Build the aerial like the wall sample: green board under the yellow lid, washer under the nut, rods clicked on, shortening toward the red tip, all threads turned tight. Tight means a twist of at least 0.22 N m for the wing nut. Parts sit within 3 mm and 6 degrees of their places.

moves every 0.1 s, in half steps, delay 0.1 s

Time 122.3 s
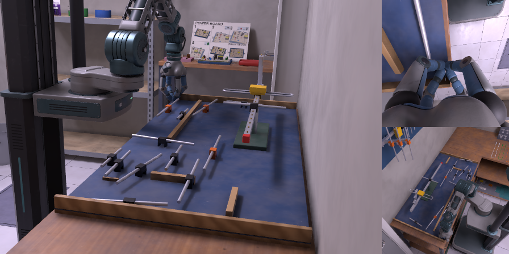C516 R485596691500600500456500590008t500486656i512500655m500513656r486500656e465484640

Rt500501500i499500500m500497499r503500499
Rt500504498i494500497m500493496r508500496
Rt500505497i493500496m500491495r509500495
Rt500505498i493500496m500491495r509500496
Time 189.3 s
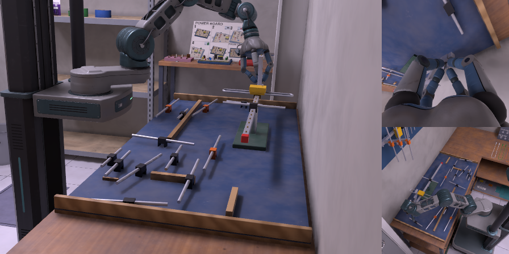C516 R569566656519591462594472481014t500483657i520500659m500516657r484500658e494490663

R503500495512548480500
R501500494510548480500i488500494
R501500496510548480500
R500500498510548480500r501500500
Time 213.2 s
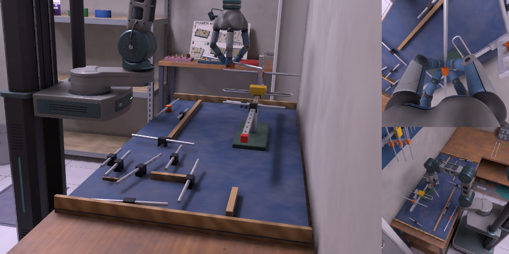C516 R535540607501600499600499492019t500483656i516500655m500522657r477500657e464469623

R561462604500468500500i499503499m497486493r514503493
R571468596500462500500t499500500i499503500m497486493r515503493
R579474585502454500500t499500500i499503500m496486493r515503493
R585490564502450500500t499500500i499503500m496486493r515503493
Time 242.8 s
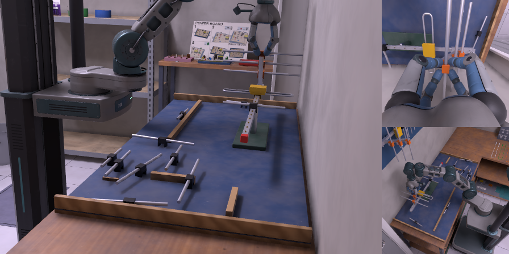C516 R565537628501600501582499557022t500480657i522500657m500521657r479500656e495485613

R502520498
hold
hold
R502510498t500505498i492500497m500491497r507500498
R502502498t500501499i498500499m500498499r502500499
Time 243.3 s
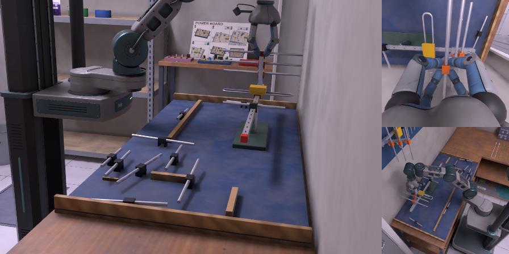C516 R564537628501600501582499558023t500480657i522500657m500522657r479500656e495486613

R502500498t500498500i501500500m500501500r499500500
Rt500497500i503500500m500503500r496500500
Rt500493500i506500500m500506500r493500500
Rt500489500i509500499m500510499r490500500
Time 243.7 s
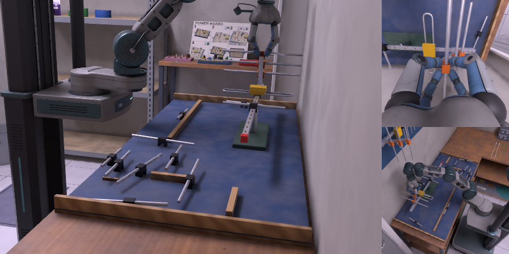C516 R565537628500600501582500557028t500477657i525500658m500525658r476500656e495486613

Rt500492500i507500500m500507500r494500501
Ri503500500
Rr499500501
hold
R500498500
R500494502
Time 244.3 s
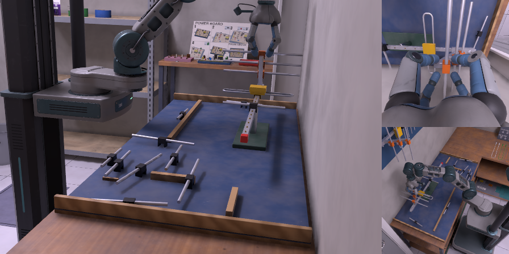C516 R565537628500600500582500557045t500468657i532500657m500532657r468500657e495486613

R501492504
R503490507
R501490506
R501490506
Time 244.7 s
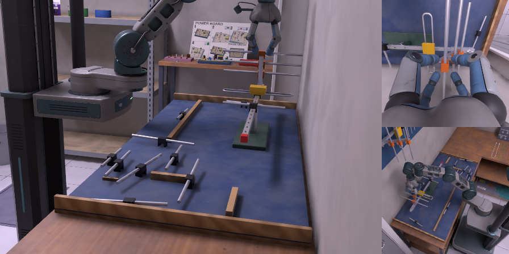C516 R565535629500600500582500557045t500468657i532500657m500532657r468500657e496486614

R500488508
R502488509
R503490507
R501494504
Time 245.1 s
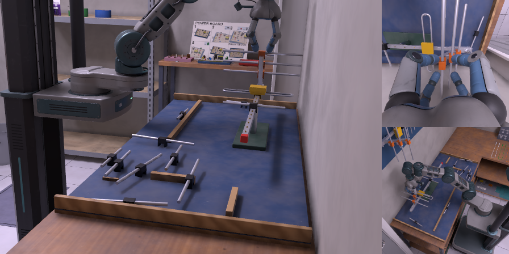C516 R565532631500600500582500557045t500468657i532500657m500532657r468500657e497486616

hold
hold
hold
R502494511t500504500i496500500m500495500r505500500
R503490525500504500500
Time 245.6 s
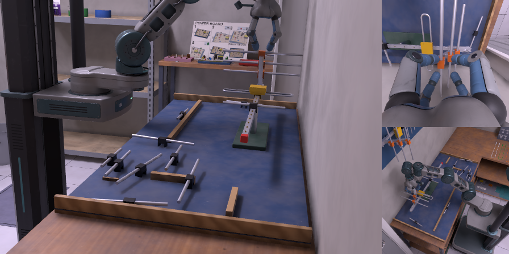C516 R566532631500600500582500557045t500468657i532500657m500532657r468500657e498487617

R503496547500508500500t500504500i496500500
R499508565500510500500i496500499m500496499r504500499
R491536576500512500500t500505498i492500497m500492497r508500497
R486562581500512500500t500501499i498500499m500497499r503500499
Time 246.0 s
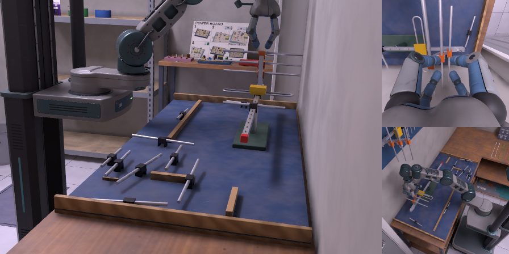C516 R566532642500600501585500552035t500473657i527500657m500526657r474500657e499487624

R480582580500514500500t500503499i495500498m500495498r505500498e482492527
R478592579500514500500t500498502i503500502m500504502r496500502e485492525
R478596579500514498500e494504531
R482600578500514498500i504500502r495500502
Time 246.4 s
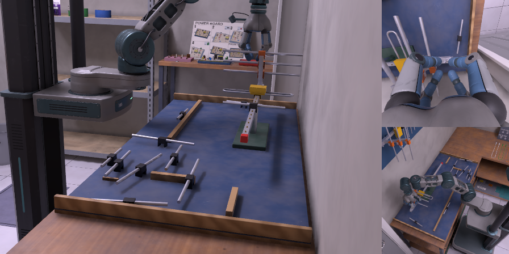C516 R562550660500600500590500543031t500474657i524500656m500524656r477500656e496487630

R487606567502514500500
R493610556502512500500
R497606536
R498592520502504498500
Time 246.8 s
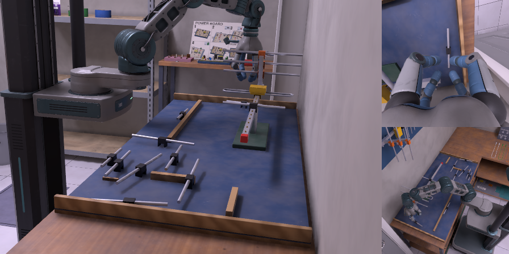C516 R559573673500600500594501535035t500473658i527500657m500527658r473500658e499493638

R499566506
R500542500
R500520500
hold
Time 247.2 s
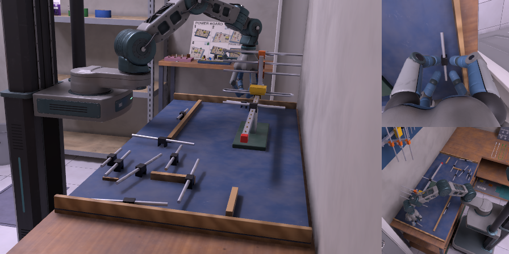C516 R559586675500600500594500533035t500473658i527500657m500527658r473500658e501496639

hold
hold
R498506498
R495516495498498500500
R497524495
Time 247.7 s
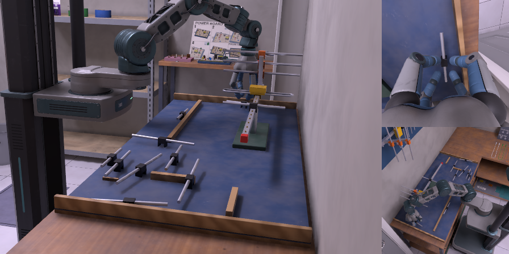C516 R559587674500600500594500534035t500473658i527500657m500527658r473500658e501496639

R500528498
R500524500
R500514500
R500506500
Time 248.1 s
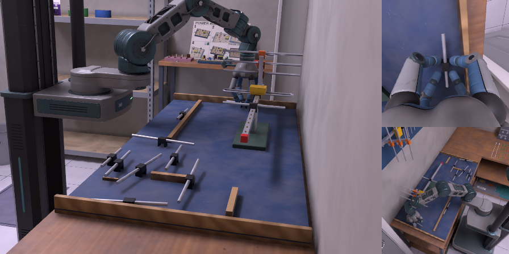C516 R558592674500600500594500534035t500473658i527500657m500527658r473500658e502498640

hold
hold
Rt500506500i495500500m500495500r505500500
hold
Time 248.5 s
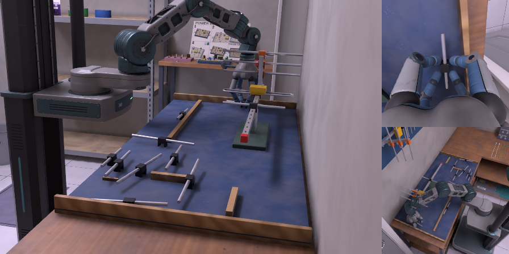C516 R558593674500600500594500534033t500474658i526500657m500526658r474500658e502498640

Rt500506500i495500500m500495500r505500500
Rt500501500i495500500m500499500r505500500
Rt500503499i498500499m500497499r502500499
Rt500506497i494500497m500492496r507500497
Rt500509495i489500494m500487494r511500494
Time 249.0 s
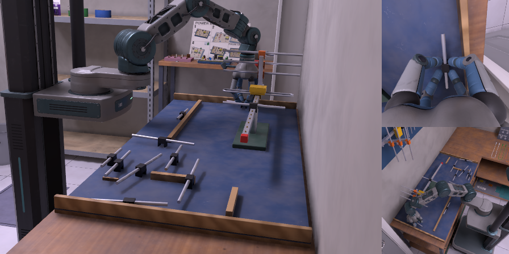C516 R558593674500600500594500534027t500478658i522500658m500524658r478500658e502498640

Rt500509495i488500494m500486493r512500494
Rm500486494
Rt500508497
hold
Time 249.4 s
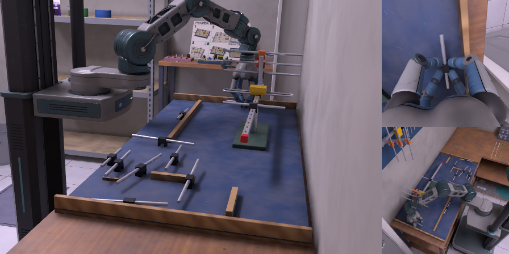C516 R558593674500600500594500534025t500479657i521500657m500523658r480500657e502498640

hold
R498486500
R491472502
R468454506
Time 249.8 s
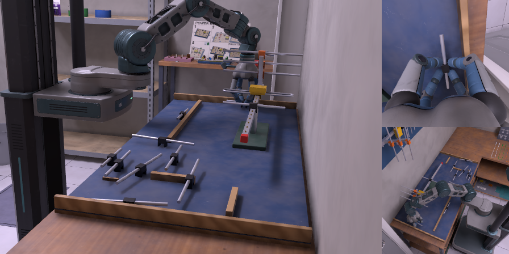C516 R558592674500600500594500534025t500479657i521500657m500523658r480500657e502498639

R443442511
R416436514
R394436511500498502500
R384440501
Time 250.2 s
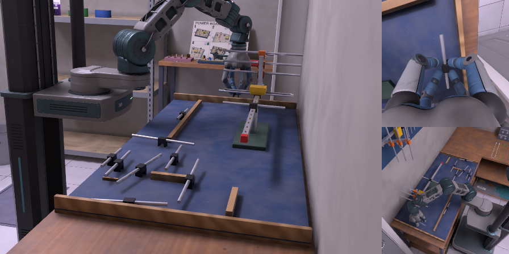C516 R544579676501600500594499534025t500479657i521500657m500523658r480500657e488485635

R382442489500498502500
R390446470500498502500
R398452451500498502500
R417458426500498502500
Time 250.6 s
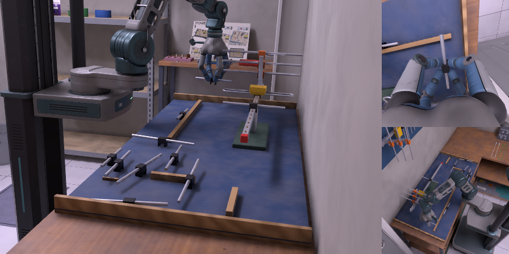C516 R523568674501600500593499536025t500479657i521500657m500523658r480500657e475476627

R435464405500496502500
R457472387
R476478375499498504500
R491484370499498504500i489501496r510501496
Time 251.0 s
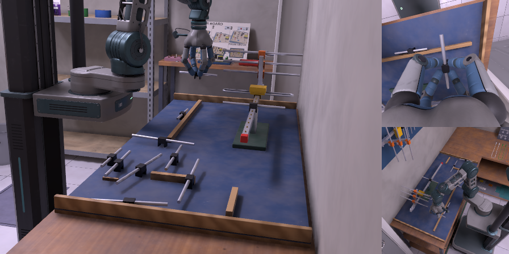C516 R509561655502600500593498538025t500479657i521500657m500523658r480500657e459470608

R502488368
R512492368498498502500i489501496r510501496
R518494369i489501495r510501496
R522496370498498500500e481502464
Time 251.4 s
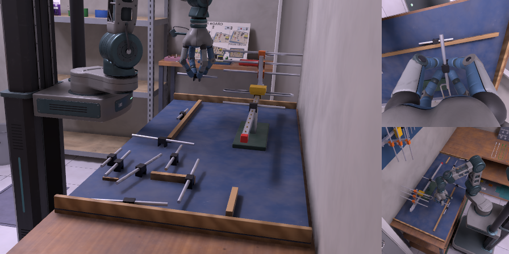C516 R509558624500600500592500539025t500479657i521500657m500523658r480500657e447469593

R526496371498498500500i489501495r510501496
R530498371i489501495r510501496
R535498375498498500500i489501495m501486493r510501495
R537500375i489501495r510501495
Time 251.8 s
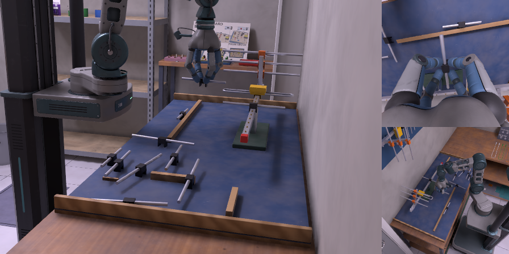C516 R514557600500600500591500540025t500479657i521500657m500523658r480500657e446469588

R538502373500498500500i489501494r510501495
R542502374i489501495m501486494r510501496
R545504376498498498500i489501495m501486494r510501496
R547504377i489501495m501486494r510502496
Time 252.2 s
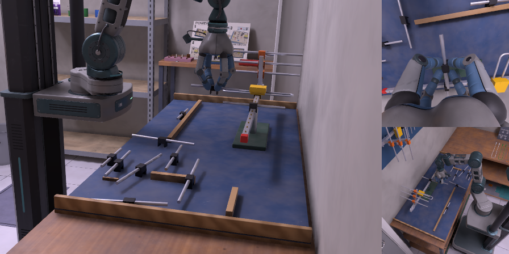C516 R523557569499600501591500542025t500479657i521500657m500523657r480500657e456473580

R549506377i489502495m501486493r510502495
R551508380498498500500i489502495m501486493r510502495
R552510382i489502495m501486493r510502495
R550512394i489502495m501486494r510502496
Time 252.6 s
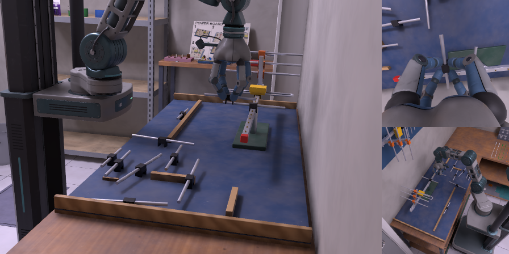C516 R533559543499600501590500544025t500479657i521500657m500523657r480500657e470481569

R544516411496498497500i489502495m501486494r510502496
R533516439i489502495m501486494r510502496
R521516465i489502495m501486494r510502495
Ri489502495m501486494r510502495
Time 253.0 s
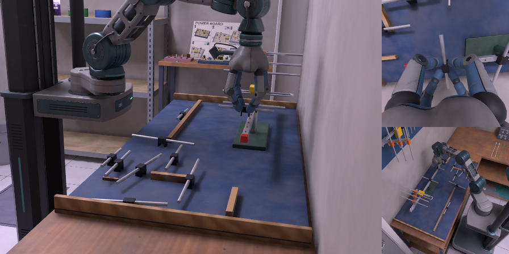C516 R540562526500600500589500545025t500479657i521500657m500523657r480500657e479490562

R505502497t500505498i493502496m501489495r506502497
Ri493502496m501489495r506502497
Ri493502496m501489495r506502497
Ri492502497m501488495r506502497
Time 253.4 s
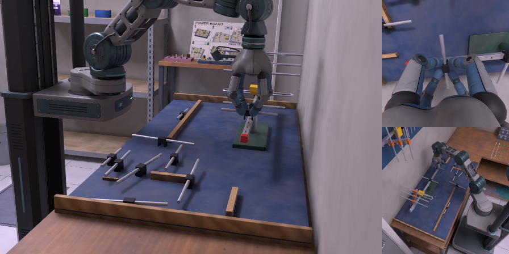C516 R541563525500600500590500544025t500479657i521500657m500523657r479500657e479490561

Ri492502497m501488495r506502497
R500502502i492502497m501488495r506502497
R499508504i492502497m501488495r506502498
R499510504502502500500i492502497m501488495r506502498
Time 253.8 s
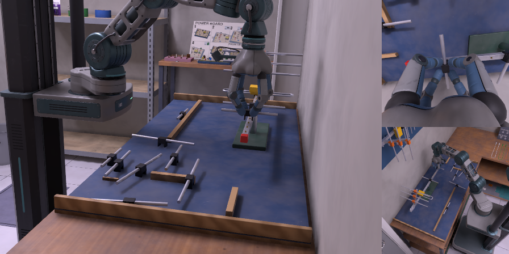C516 R541564525500600499590500545025t500479657i521500657m500523657r479500657e479490562

R500510502i492502497m501488495r506502498
R500512500i492502496r506502497
R500512500i492502496r506502497e499508494
R500512500i492502496r506502497
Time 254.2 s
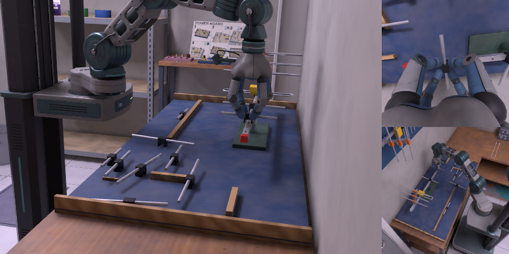C516 R541566526500600500590500544025t500479657i521500657m500523657r479500657e479490561

R498512500i493502497m501488495r506502498
R500512500i493502497m501488495r506502497
R500510500i493502497m501488495r506502497
R498510500i493502497m501488495r507502497
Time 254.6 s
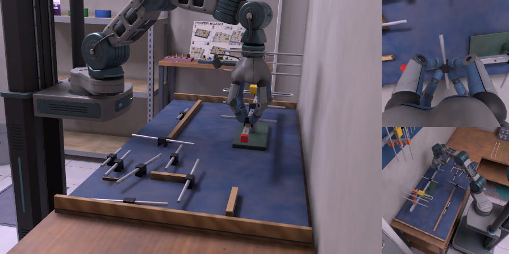C516 R541568526500600500590500544025t500479657i521500657m500523657r479500657e479491560

R498514500i492502496r507502497
R500518500t500506498i491502496m501487494r508502497
R500520500t500507497i490502496m501486494r509502496
Ri491502496m501485493r510502496
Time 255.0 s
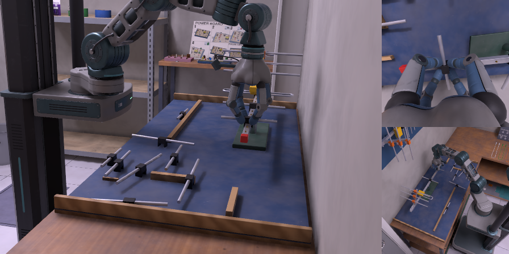C516 R541569526501600500590499544025t500479657i519500656m500523657r479500656e479491560

Ri491502496r510502496
Ri492502496r510502496
Ri492502496r510502496
Ri492502496r510502496
R498506500i492502497r510502496
R498500500t500505498i494502498m500490496r507502497
R500498500t500501499i498500499m500497499r502500499
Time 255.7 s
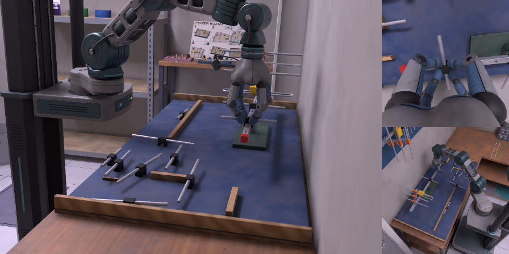C516 R541569526501600500590499544025t500479657i519500656m500523657r479500656e479491561

Rt500499500i501500500m500501500r499500500
Rt500497500i503500500m500503500r497500500
Rt500496500i504500500m500503500r496500500
hold
Rt500497500
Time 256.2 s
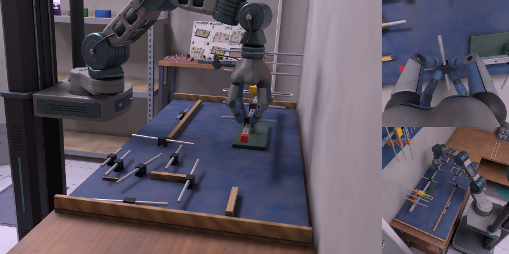C516 R541569526500600500590500544031t500476657i522500656m500526657r476500657e479491560

Ri502500501r498500500
Ri502500501
R500498500i503500501
R500496500r499500501
R500496500m500501500
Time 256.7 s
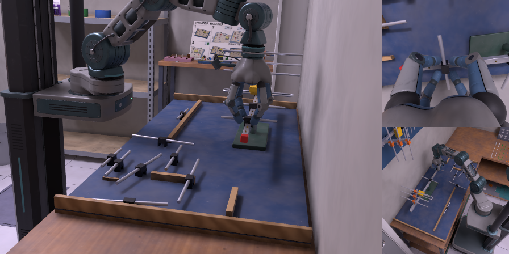C516 R541568526500600500590500544035t500473657i526500657m500527658r473500657e479491560

R500496500
Rt500501500i499500500m500499500r501500500
Rt500504500i496500500m500495500r505500500
Rt500504500r505500500
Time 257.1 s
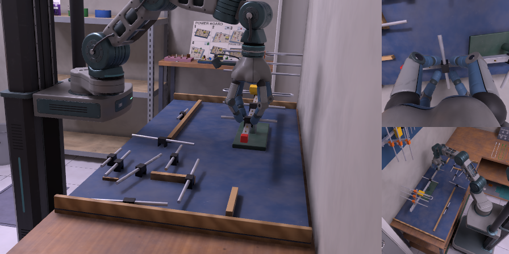C516 R541568526500600500590500544033t500474657i526500657m500526658r474500658e479491561

Rt500505500i496500500m500495500r505500500
Rt500505500i496500500m500498500r505500500
Rt500499500i496500500m500500499r501500499
Ri496500500r500500499
